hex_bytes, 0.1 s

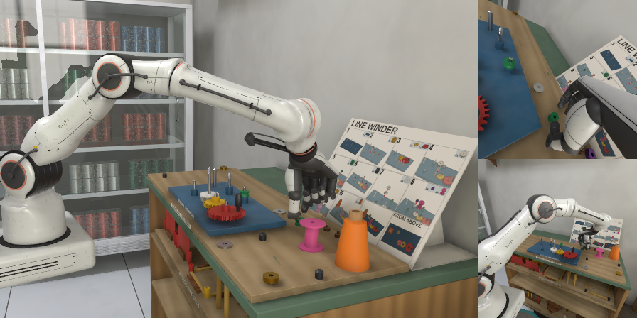R 163 352 1022, -1 100 0, 46 0 89, 21, tips 24 37 155, 24 97 157, 9 62 105, -14 57 94, -30 55 84. Base. Camera 389, 0 20 98, 100 -2 0

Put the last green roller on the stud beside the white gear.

7FD7F6857800800800D8D800800800800800800800800800800800800800800800800800800
